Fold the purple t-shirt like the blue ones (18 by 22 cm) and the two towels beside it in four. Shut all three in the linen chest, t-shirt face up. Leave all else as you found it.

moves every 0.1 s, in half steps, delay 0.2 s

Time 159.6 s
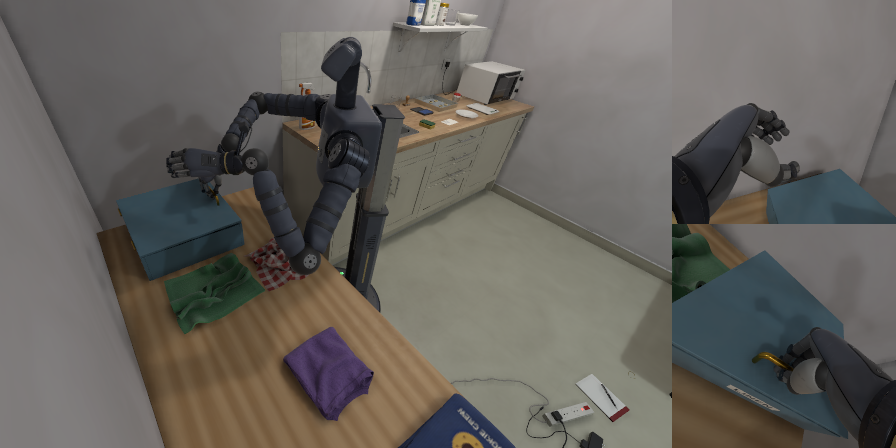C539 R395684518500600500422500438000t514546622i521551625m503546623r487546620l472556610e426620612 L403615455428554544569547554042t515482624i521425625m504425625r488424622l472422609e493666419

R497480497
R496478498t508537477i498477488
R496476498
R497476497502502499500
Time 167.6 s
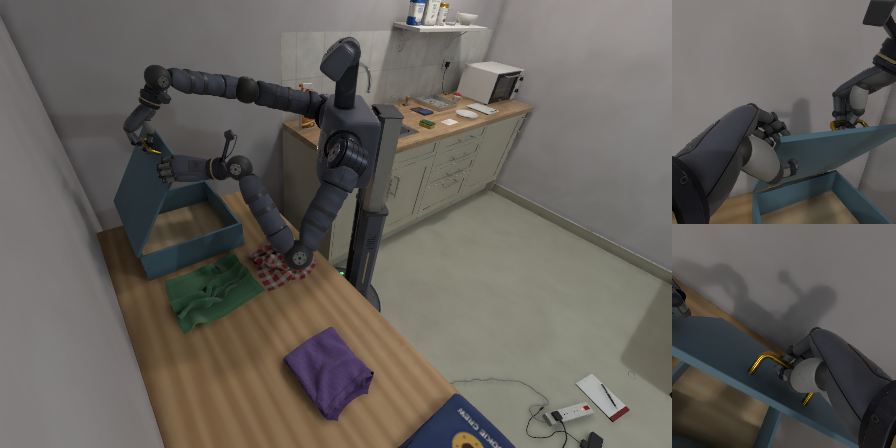C539 R360624491510599506422511438000t514549622i521552626m503546622r487547621l473557609e427591561 L389625464428554544569548554032t515477624i521429625m504431625r488430622l472429609e488672429

Lt500496500i500504500m500505500r500505500l500505500
Rl502497499 Li500504500m500505500r500506500l500505500
Lt500496500i500504500m500505500r500506500l500505500
Lt500496500i500504500m500505500r500506500l500505500
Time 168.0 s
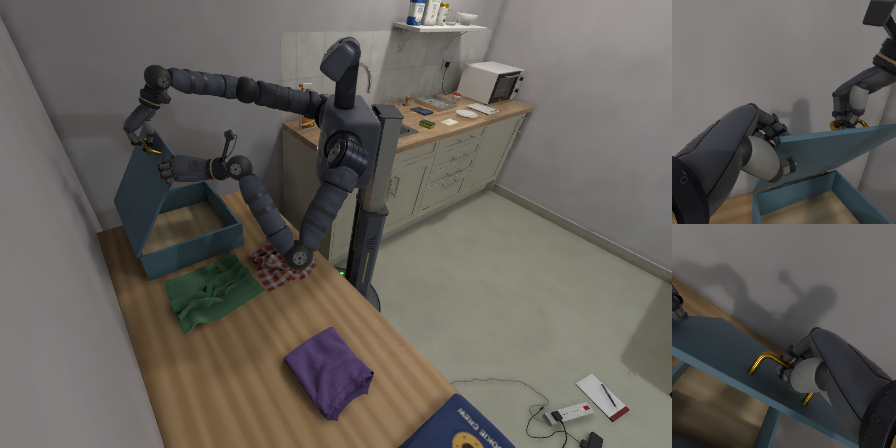C539 R360624491510599506422511438000t514549622i521552625m503546622r487547621l473557609e427591561 L389625464428554544569548554022t515473624i521435625m504438625r488437622l472437609e488672429

Rl501497499 Lt499496500i500504500m500505500r500506500l501505500
Lt499496500i500504500m500505500r500506500l501505500
Lt500496500i500504500m500501500r500500499l500505500
Lt500496500i500505500
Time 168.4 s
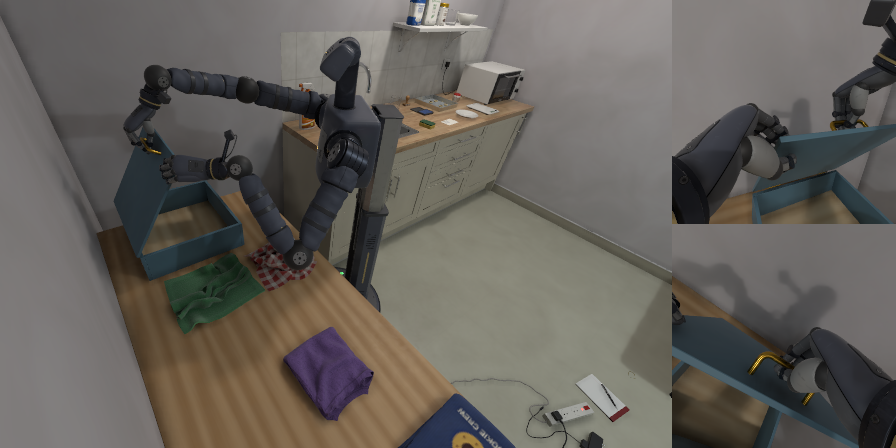C539 R360624491509599506422511438000t514549622i521552625m503546622r487547621l473558609e427591561 L389625464428554544569548554013t515469624i521439625m504443626r488443622l472442609e488672429

Lt500501500i500505500m500499499l500502500
Lt500501500i500505500
Lt500497499i500501499m500502499l500501500
Lt501488497i499505498m500504499r500501500
